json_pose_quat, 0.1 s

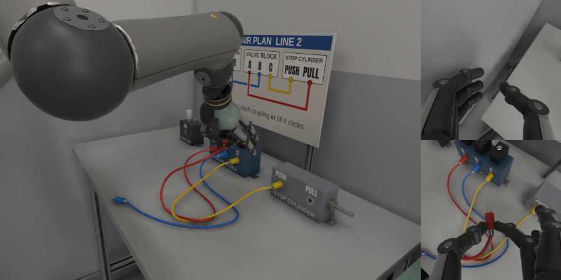R 448 -454 177, 51 16 -84, 31 -95 1, 7, tips 0 -14 144, 23 77 146, 0 11 145, -23 77 146. L 578 275 214, 63 11 -77, 16 -99 -1, 24, tips 0 22 145, 23 -20 147, 0 -20 147, -23 -20 147. Base. Camera -153 -786 431, 80 50 -34, 53 -85 2
{"right": {"position": [0.448, -0.454, 0.177], "rotation": [0.038, -0.948, -0.152, -0.277], "gripper": 0.007, "thumb": [0.000, -0.014, 0.144], "index": [0.023, 0.077, 0.146], "middle": [0.000, 0.011, 0.145], "ring": [-0.023, 0.077, 0.146]}, "left": {"position": [0.578, 0.275, 0.214], "rotation": [0.031, -0.937, -0.074, -0.340], "gripper": 0.024, "thumb": [0.000, 0.022, 0.145], "index": [0.023, -0.020, 0.147], "middle": [0.000, -0.020, 0.147], "ring": [-0.023, -0.020, 0.147]}, "base": [0.000, 0.000, 0.000]}

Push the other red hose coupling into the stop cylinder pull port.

{"right": {"position": [0.439, -0.495, 0.156], "rotation": [0.010, -0.957, -0.069, -0.281], "gripper": 0.000, "thumb": [0.000, 0.016, 0.126], "index": [0.023, 0.076, 0.146], "middle": [0.000, -0.031, 0.115]}, "left": {"position": [0.578, 0.274, 0.213], "gripper": 0.025, "thumb": [0.000, 0.023, 0.145]}}
